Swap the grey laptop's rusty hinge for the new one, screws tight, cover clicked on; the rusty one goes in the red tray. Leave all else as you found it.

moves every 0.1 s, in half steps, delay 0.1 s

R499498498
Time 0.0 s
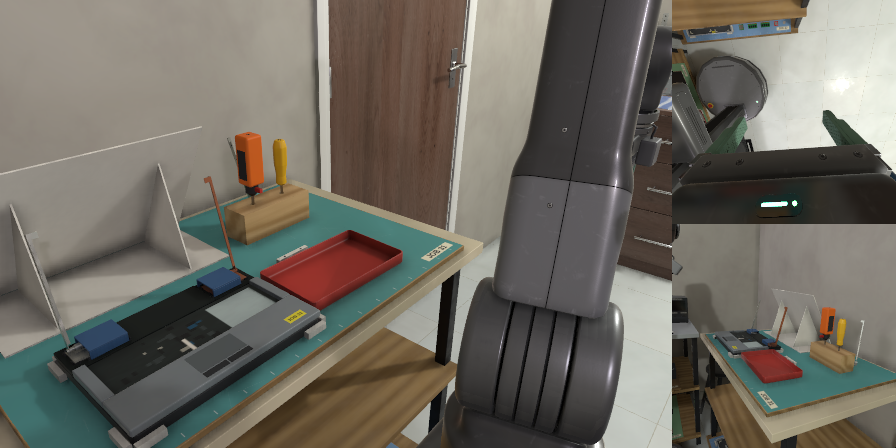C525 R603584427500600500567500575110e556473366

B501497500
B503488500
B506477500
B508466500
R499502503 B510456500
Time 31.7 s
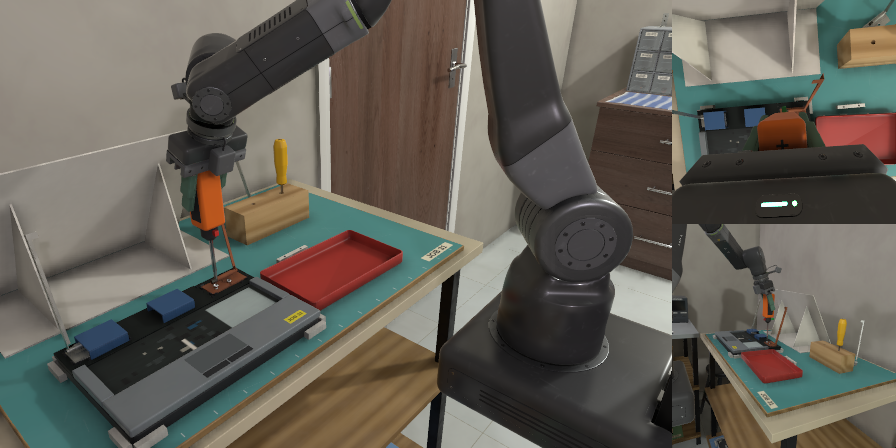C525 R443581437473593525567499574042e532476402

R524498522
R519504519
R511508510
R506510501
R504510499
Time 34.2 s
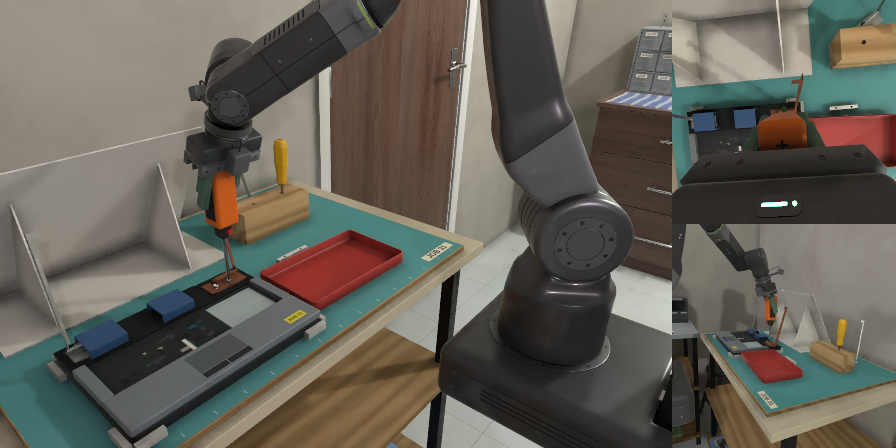C525 R447584442473593525567500574042e533475404

hold
R501518502
hold
hold
R503518501
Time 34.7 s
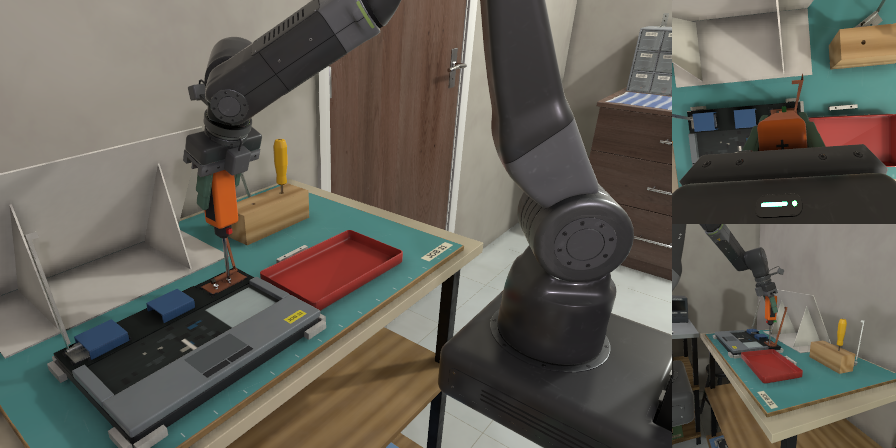C525 R447583442473593525567500574042e533475404

hold
hold
hold
R503516501499500498500
hold
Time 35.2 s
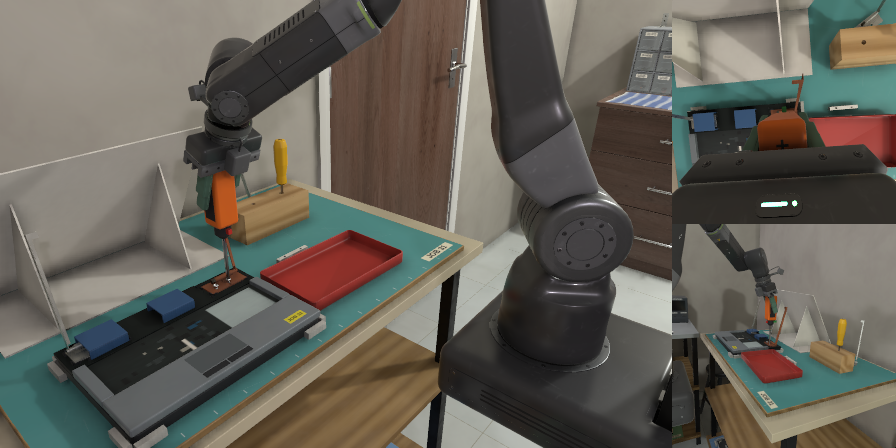C525 R447584442472593525567500574042e534475404

hold
hold
hold
hold
hold
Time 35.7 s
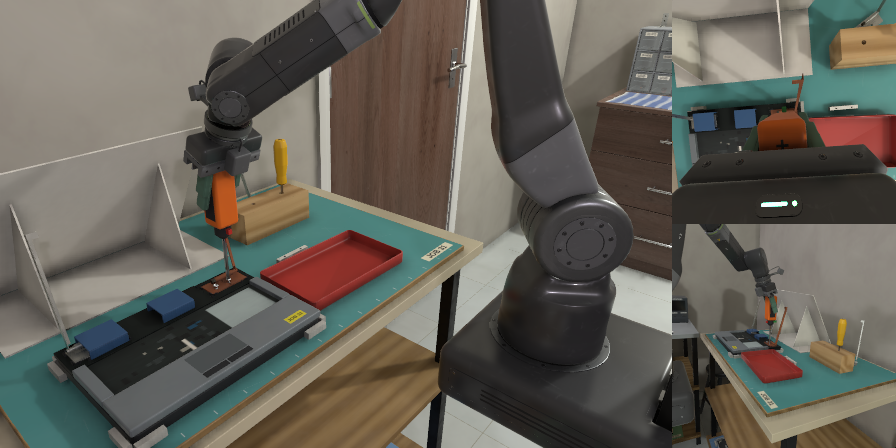C525 R447584442472593525567500574042e534475404

hold
hold
hold
hold
hold
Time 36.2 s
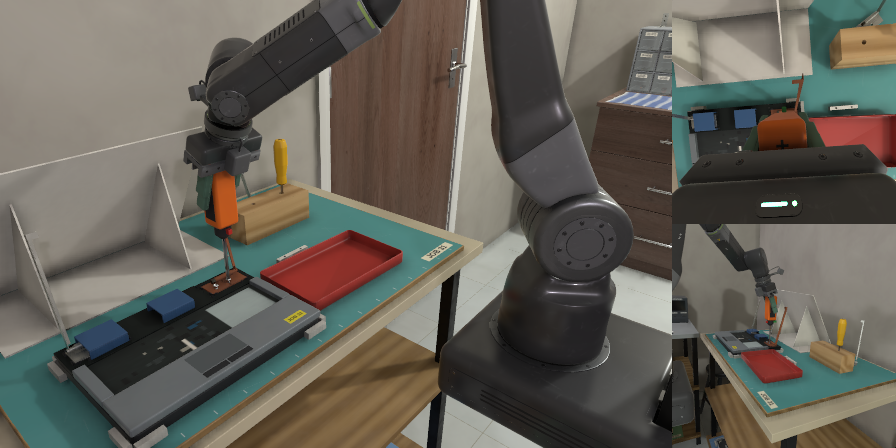C525 R447584442472593525567500574042e534475404

hold
hold
hold
hold
hold
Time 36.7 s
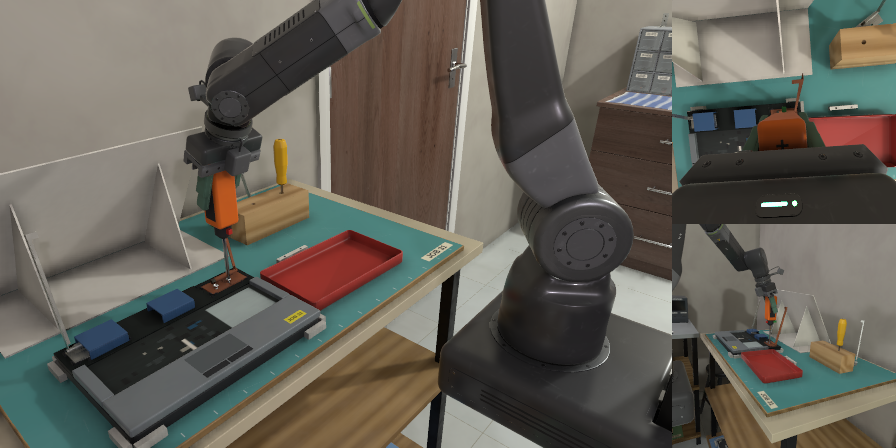C525 R447584442472593525567500574042e534475404

hold
hold
hold
hold
hold
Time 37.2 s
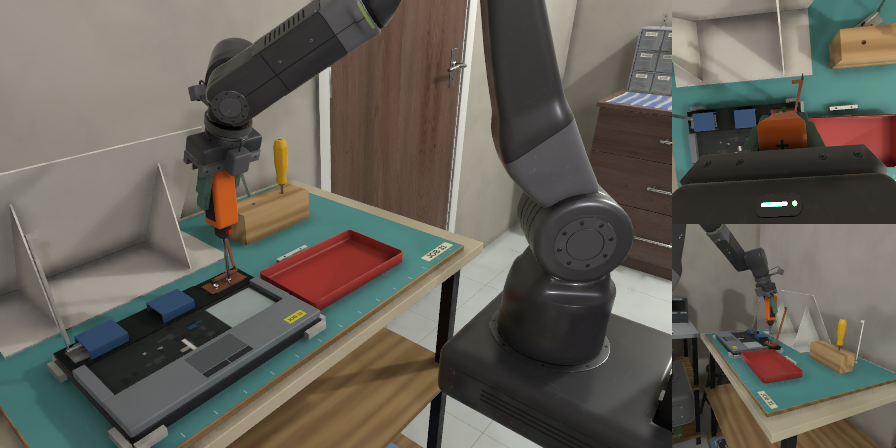C525 R447584442472593525567500574042e534475404

hold
hold
hold
hold
hold
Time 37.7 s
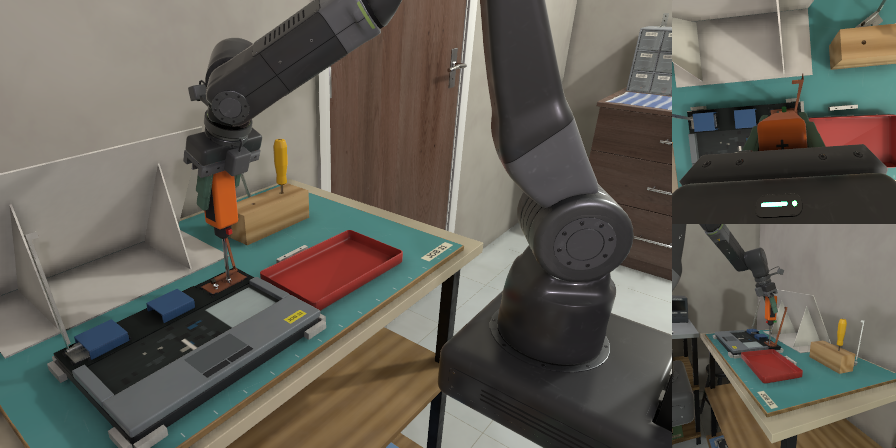C525 R447584442472593525567500574042e534475404

hold
hold
hold
hold
R502514503
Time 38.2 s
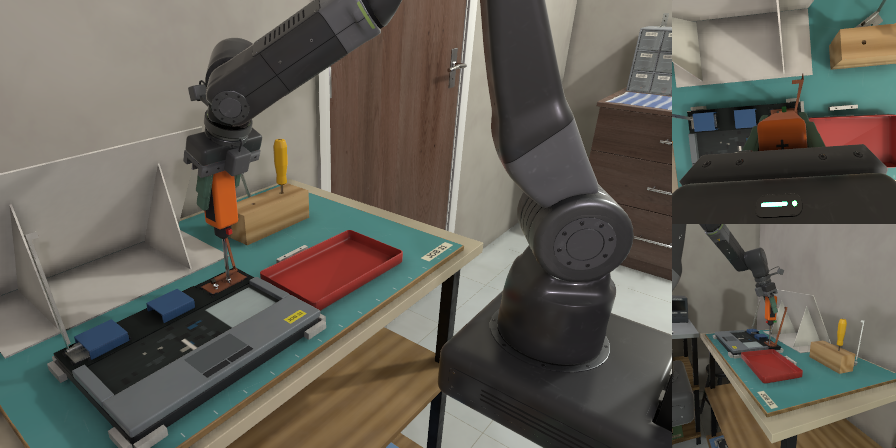C525 R447584442472593525567500574042e534475404

R501506502
R503500501
R503498501
hold
hold
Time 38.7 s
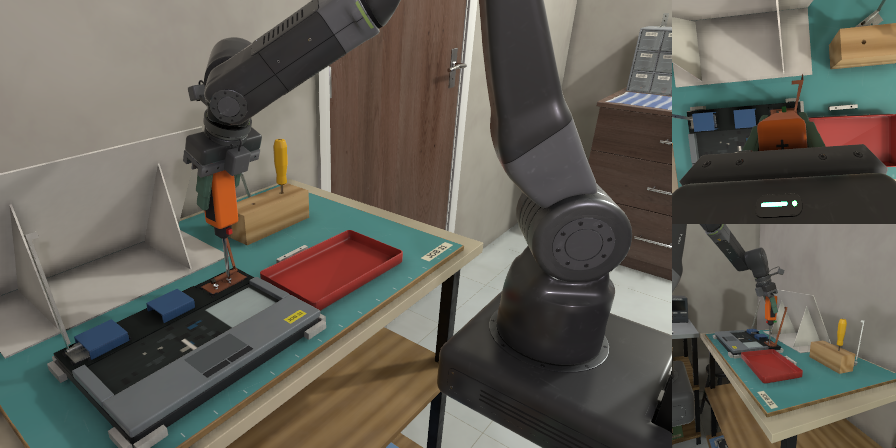C525 R447584442473593525567500574042e534475404

hold
R503496501500504500500
R503496501500508500500
R503496501500506500500
R504496499500504500500
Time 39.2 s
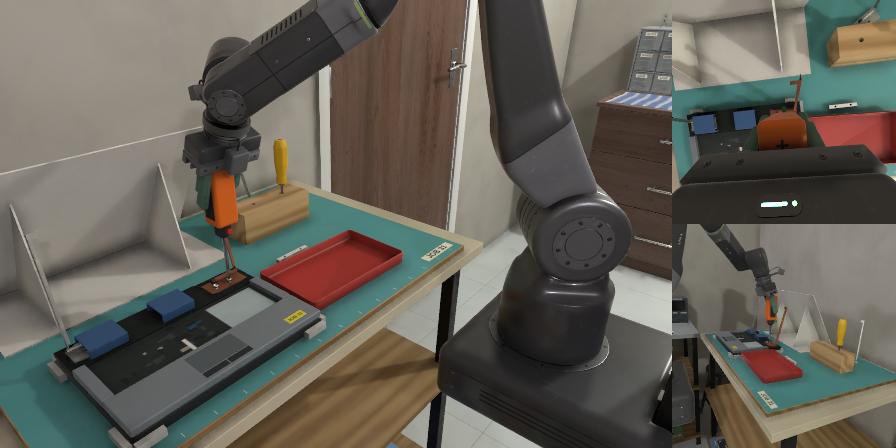C525 R447584442474593526570500572042e533475404

R504492499
R503488501
R502486499500498500500
R502484499500494500500
R502484499500492500500
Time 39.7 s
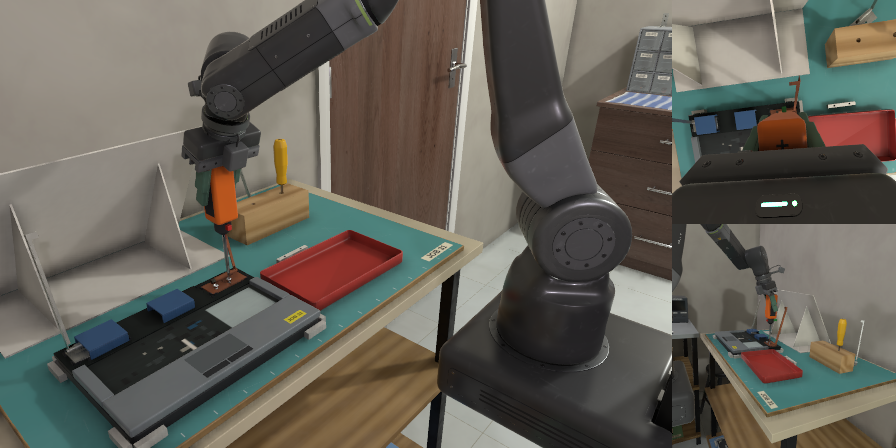C525 R447582442474593525570500572042e534475404

R503486501500494500500
hold
hold
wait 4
R502504499
R502512499
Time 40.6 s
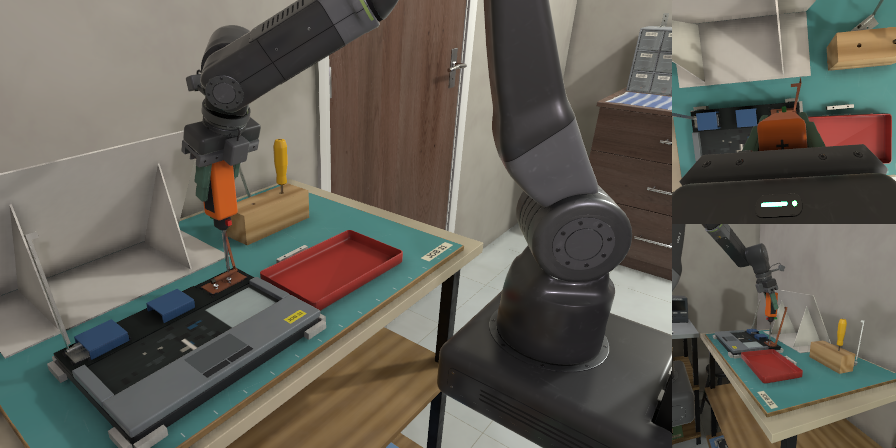C525 R447580442474593525567499574042e536474404

R502514499
R503510498
R503508498
R503508501
R503510501
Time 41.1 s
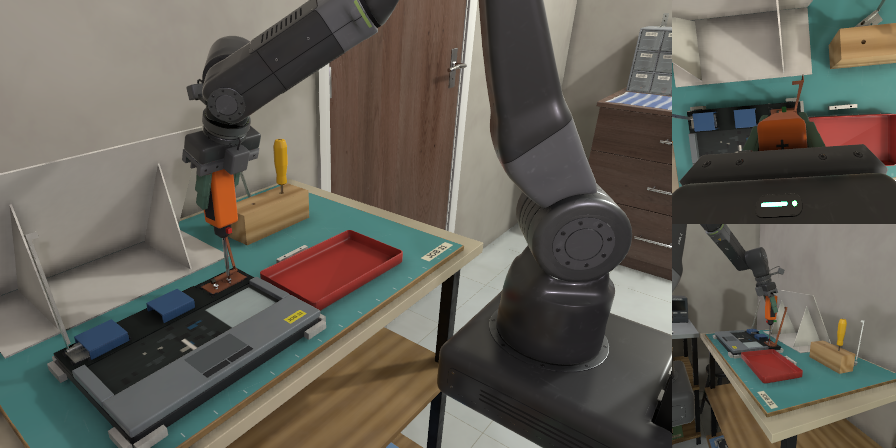C525 R447584442473593525567499574042e534475404

R503514501
R503516501500498500500
R503518501
hold
hold
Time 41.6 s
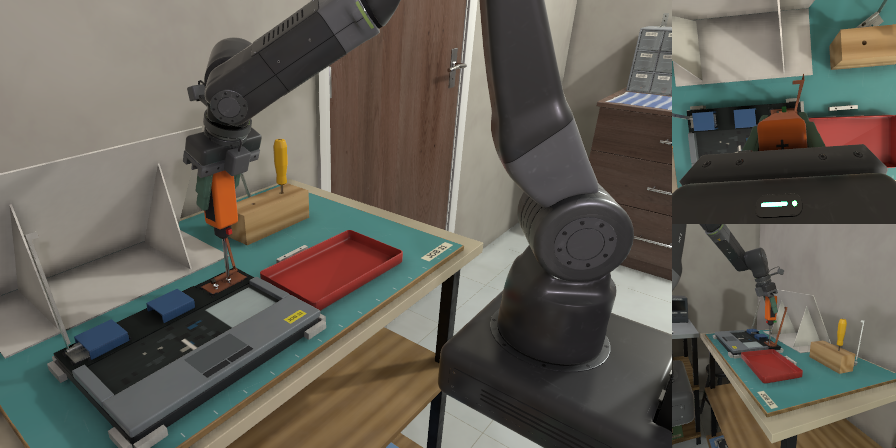C525 R447584442473593525566500575042e533475404

hold
hold
R503516501
R503514501
hold
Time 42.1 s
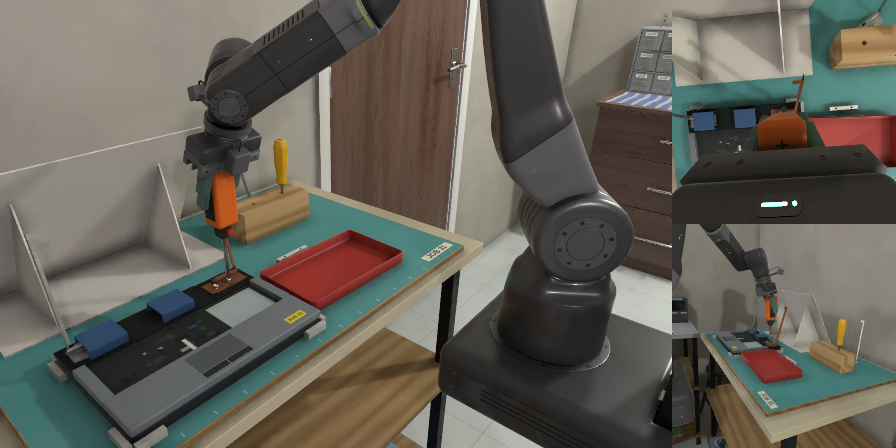C525 R447584442473593525566500575042e533475404

hold
hold
hold
hold
hold
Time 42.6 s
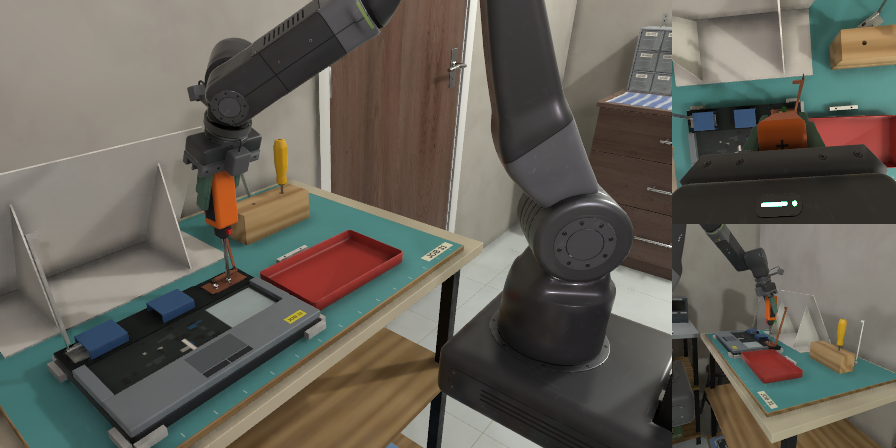C525 R447584442472593525566500575042e533475404

hold
hold
hold
R503512501
hold
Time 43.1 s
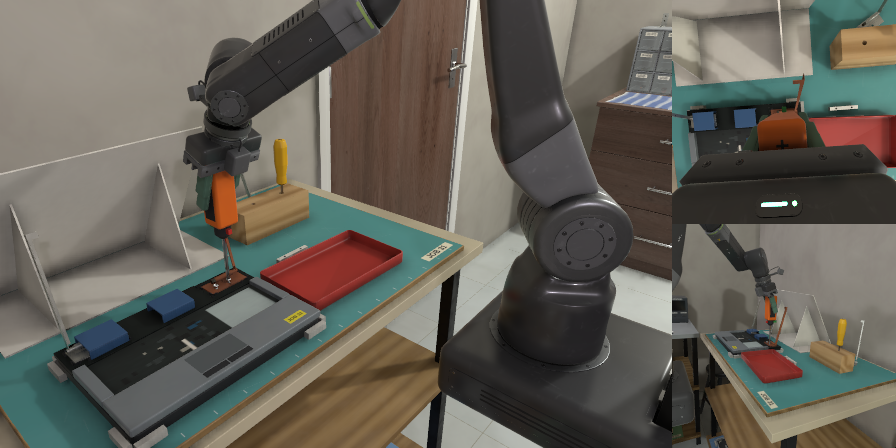C525 R447584442472593525566500575042e533475404

hold
hold
hold
hold
hold
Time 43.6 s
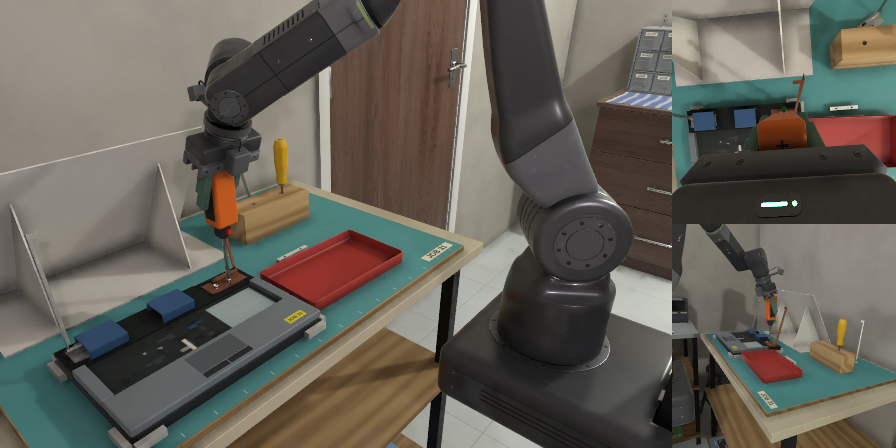C525 R447584442473593525566500575042e534475404

hold
hold
hold
R503510501
hold
